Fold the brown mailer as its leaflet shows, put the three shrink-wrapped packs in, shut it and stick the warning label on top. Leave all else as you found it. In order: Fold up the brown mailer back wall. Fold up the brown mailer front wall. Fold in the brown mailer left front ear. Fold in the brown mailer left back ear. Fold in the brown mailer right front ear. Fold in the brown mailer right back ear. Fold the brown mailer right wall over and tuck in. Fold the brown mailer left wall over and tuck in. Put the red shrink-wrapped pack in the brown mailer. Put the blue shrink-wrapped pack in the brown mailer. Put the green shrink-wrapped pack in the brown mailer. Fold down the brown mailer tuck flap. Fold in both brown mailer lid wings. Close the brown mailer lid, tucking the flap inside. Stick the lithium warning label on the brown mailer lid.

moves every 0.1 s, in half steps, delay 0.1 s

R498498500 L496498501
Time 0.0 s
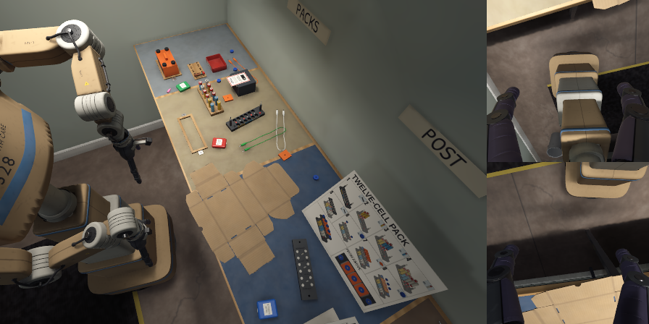C560 R424724294500600500477500597126t500426646i500574647e364687270 L408701362500600500523500403126t500575646i500426647e389609406

B502497501
B506489505
B511479510
B516469515
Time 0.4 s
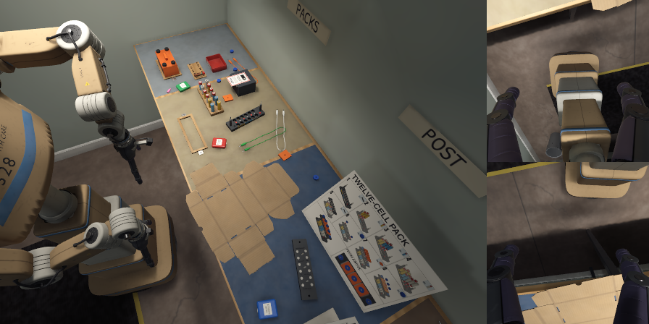C560 R426724294500600500476500597126t500426646i500574647e367687268 L409701361500600500523500403126t500575646i500426647e391609405

B521460518
B525453521
R498496499 B529447524
B531445526
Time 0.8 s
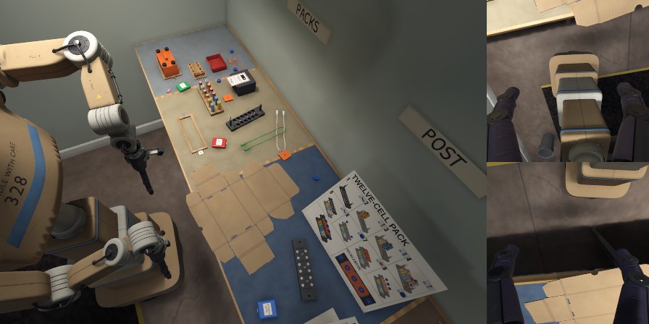C560 R440724284500600500471500596126t500426646i500574647e382687256 L420701351500600500529500404126t500575646i500426647e399609394

B531443527
B531443526
L498496499 B528448524
B526452523
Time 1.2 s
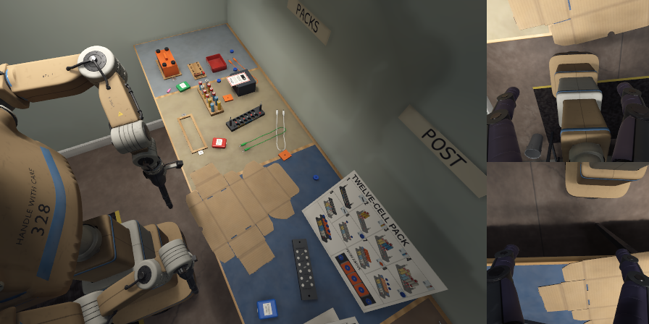C560 R465724272500600500463500593126t500426646i500574647e407687241 L440701336500600500537500407126t500575646i500426647e412609379

B522459519
B518467515
B512477510
B506488506
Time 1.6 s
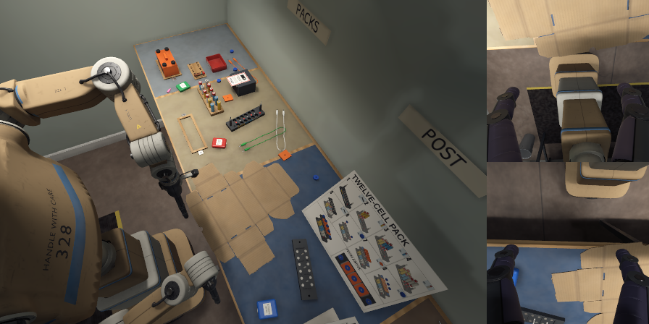C560 R480724265500600500458500591126t500426646i500574647e426687230 L451701328500600500542500409126t500575646i500426647e423609369

hold
hold
hold
hold
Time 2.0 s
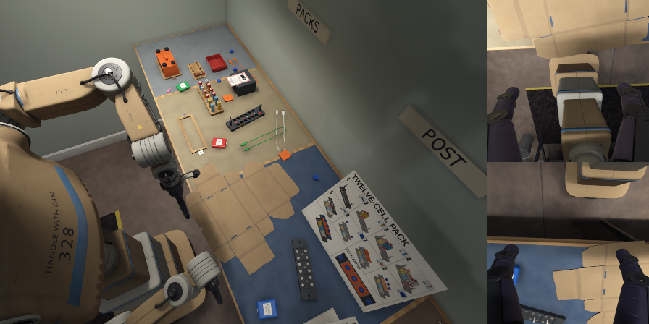C560 R482723265500600500457500590126t500426646i500574647e429687228 L452701328500600500543500410126t500575646i500426647e425609368

hold
hold
hold
hold
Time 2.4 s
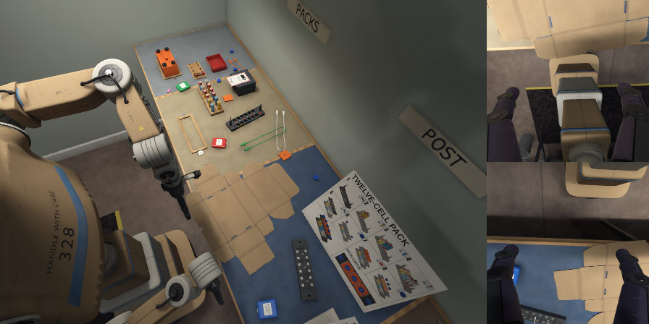C560 R482724265500600500457500590126t500426646i500574647e429687228 L453701327500600500543500409126t500575646i500426647e425609367

hold
hold
R509492502500500490500t500512500i500488500 L499498494495490497500t500488500i500512500
R521484503499498480500 L502500489489476497500
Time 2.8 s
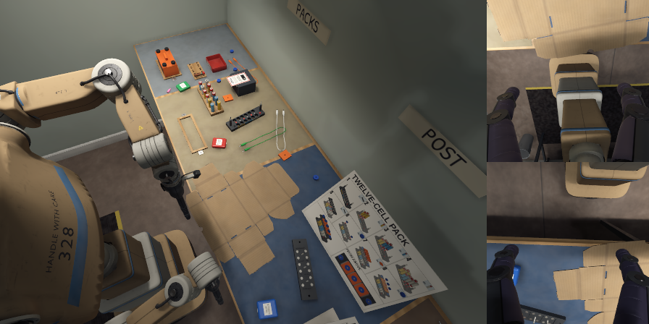C560 R482724265501600500457500591126t500426646i500573647e429687228 L453701327500600500543500410126t500574646i500427647e425609367

R532476503494494468500t500510499i500490499 L508506484480458495500t500489500i500511500
R538468503492490459500t500507499i500490499 L520512481473442492500t500493499i500510499
R539466507491486453500t500506500i500489500 L529512485469432493500t500494500i500511500
R533464510493482452500t500506500i500488500 L532510488468428495500t500495500i500511500
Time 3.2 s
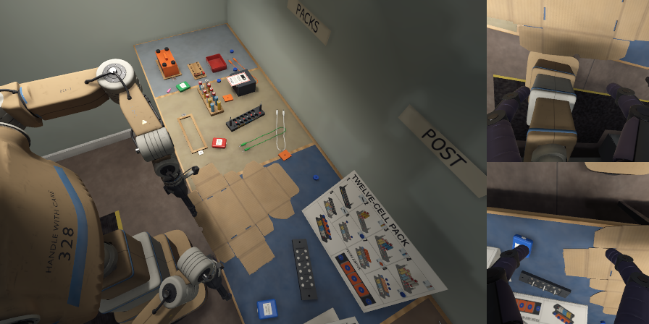C560 R491718266527596496455516588100t500441646i500557646e433686221 L457703323507599485572484432099t500559646i500443647e423614373

R522466513497478455500t500506500i500488500 L534506494468428497500t500494500i500512500
R513468519500472457500t500507500i500488500 L533504502468426497500t500493500i500512500
R506472525503468460500t500508500i500488500 L533504510467426500500t500492500i500512500
R501474529507466468500t500508500i500488500 L533504517467426500500t500492500i500512500
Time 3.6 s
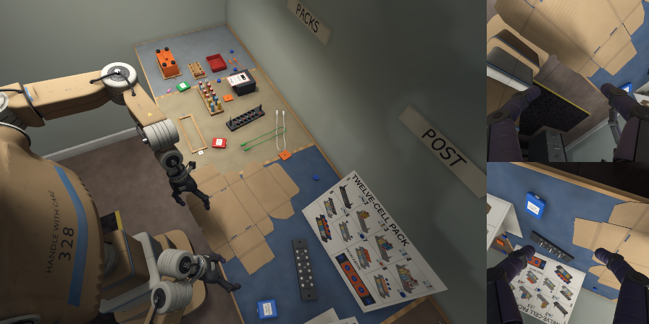C560 R496711269558582502448535578077t500449646i500543647e446681206 L465705322522593470595473484077t500551646i500457647e418624382

R500480533511468477500t500508500i500488500 L533504525467426502500t500492500i500505500
R502486534513474485500t500508500i500488500 L532502531466426504500t500492500i500505500
R507496535517482496500t500508500i500495500 L530502540466428504500t500492500
R513508536526488504500t500512500i500495500 L528504547468426504500t500498500i500505499
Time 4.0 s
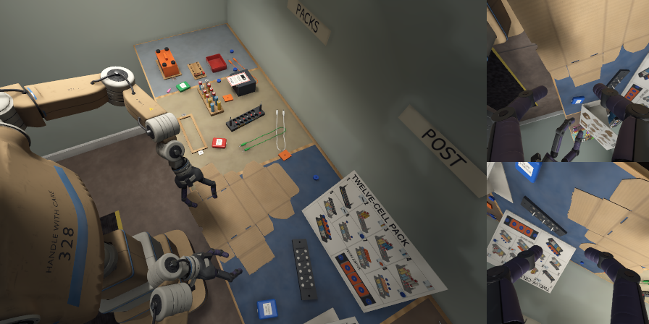C560 R498708277568570521439538569053t500459646i500529647e462668198 L473706328538585465588479543059t500541646i500465647e410633390

R523518534531494509500t500512500i500496500 L523504552468428504500t500486497i500522494
R539522532536498514500t500511500 L520504559466428504500t500496499i500506499
R553518539537500518500t500507498i500486496 L517504568466430502500t500483497i500517496e457526525
R563512547540502521500t500503500i500499500 L514506575466428502500t500502502i500488503
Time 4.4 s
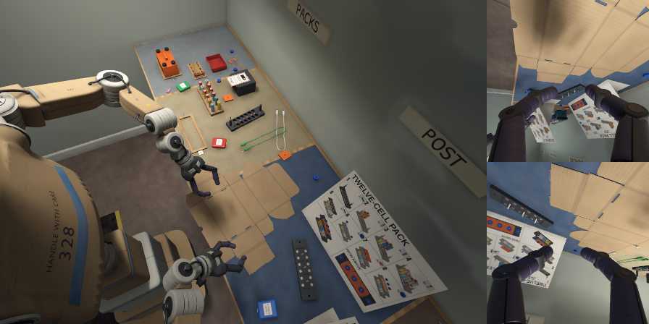C560 R504712285562568539435516574034t500473646i500524647e474654197 L479707341554579469551498586036t500531645i500478644e401641396

R567502554538506528500t500509497i500488496e508500525 L509506578466428502500
R570496559535510533500t500500501i500506502e514498542 L504508583466428502500
R566488558531514536500e517496553 L499508589467430500500t500503500
R554486553525514535500 L494506586471434499500
